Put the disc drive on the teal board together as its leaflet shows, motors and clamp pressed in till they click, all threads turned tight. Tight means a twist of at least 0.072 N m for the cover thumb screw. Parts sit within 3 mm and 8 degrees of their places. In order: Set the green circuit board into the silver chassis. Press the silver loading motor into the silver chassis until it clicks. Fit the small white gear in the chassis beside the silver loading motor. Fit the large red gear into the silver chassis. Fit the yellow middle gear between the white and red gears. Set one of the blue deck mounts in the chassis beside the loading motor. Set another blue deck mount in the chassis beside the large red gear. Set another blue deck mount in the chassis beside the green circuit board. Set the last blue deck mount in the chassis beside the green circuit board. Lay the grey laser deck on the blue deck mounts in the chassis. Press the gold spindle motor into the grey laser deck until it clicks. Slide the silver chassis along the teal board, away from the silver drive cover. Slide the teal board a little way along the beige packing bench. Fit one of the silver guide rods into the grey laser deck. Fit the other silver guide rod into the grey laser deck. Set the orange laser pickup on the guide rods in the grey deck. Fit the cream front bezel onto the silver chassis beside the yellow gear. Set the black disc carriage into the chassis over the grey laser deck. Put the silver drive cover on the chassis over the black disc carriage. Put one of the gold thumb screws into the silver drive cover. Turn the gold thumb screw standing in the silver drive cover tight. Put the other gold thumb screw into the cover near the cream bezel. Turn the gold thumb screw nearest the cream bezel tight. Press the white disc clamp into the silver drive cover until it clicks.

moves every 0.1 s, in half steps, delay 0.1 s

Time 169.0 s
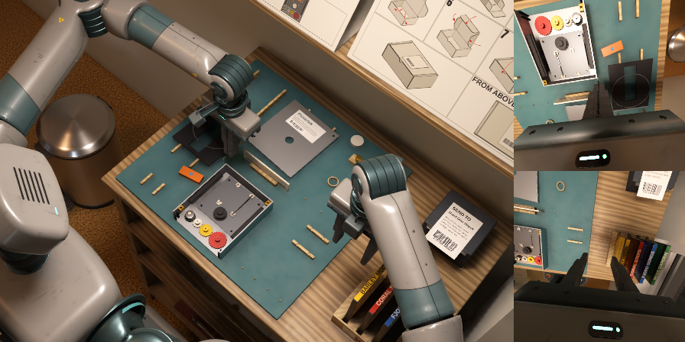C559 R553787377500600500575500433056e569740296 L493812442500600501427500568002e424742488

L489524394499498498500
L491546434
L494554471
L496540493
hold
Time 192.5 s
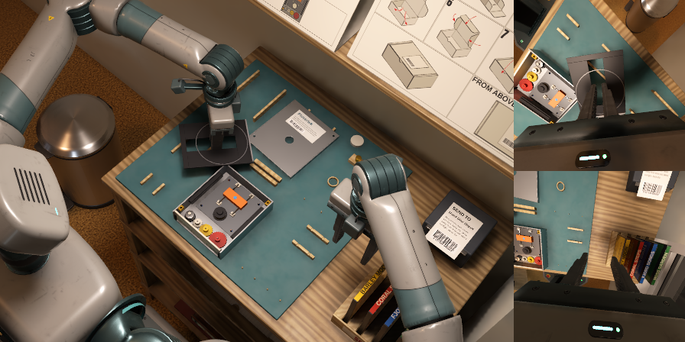C559 R553787377500600500575500433056e569740297 L485814452494600500503500600013e415745492

L506500448497626497500
L506500448497624497500
L507500447497624497500e531510487
L507500447497624497500e527504488
L506500445496626498500
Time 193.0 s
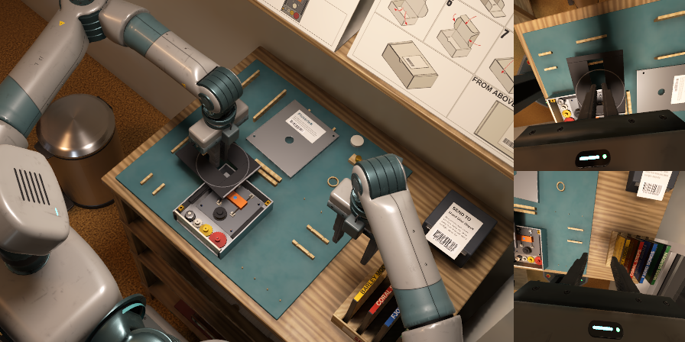C559 R553787377500600500575500433056e569740297 L487814441498600503583500556013e421747490

L504500446497626500500
L506498445497626500500
L506498445497624500500
L506500442496622501500
L505504438497606503500
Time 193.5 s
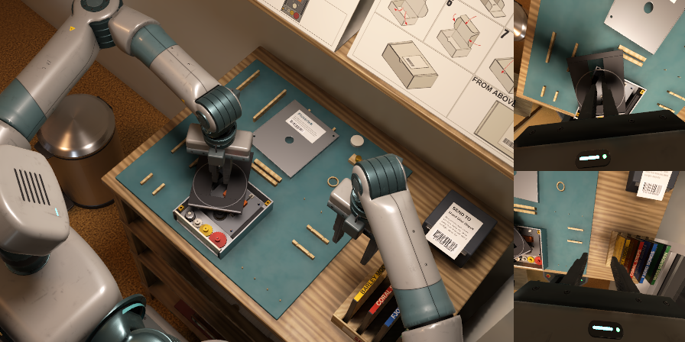C559 R553787377500600500575500433056e569740297 L489815429501600501594500466013e428749487

L506510432498568501500
L507510437
L503508458
hold
hold
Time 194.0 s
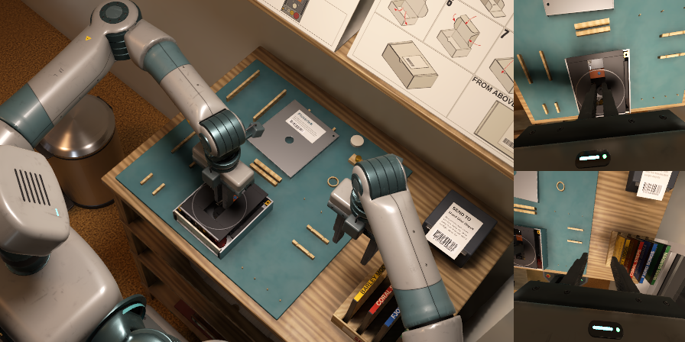C559 R553787377500600500575500433056e569740297 L490817417500600500574500433013e436751482

hold
L497498500
hold
hold
L497502500
L497506500498500501500
